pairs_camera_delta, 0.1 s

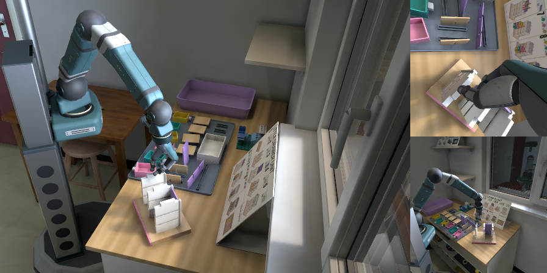R -170 128 1172, -50 85 17, 72 30 62, 0, tips 46 47 119, 21 49 122, 5 40 64. Base. Camera 948, 5 -82 -56

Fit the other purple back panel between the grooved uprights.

position x=-4 y=-1 z=+5 rotation rx=+0.1 ry=+3.7 rz=+1.7 thumb thumb_x=+1 thumb_y=+0 thumb_z=+0 middle middle_x=+0 middle_y=+1 middle_z=+1 | base forward=+0 left=+0 turn_left=+0.0
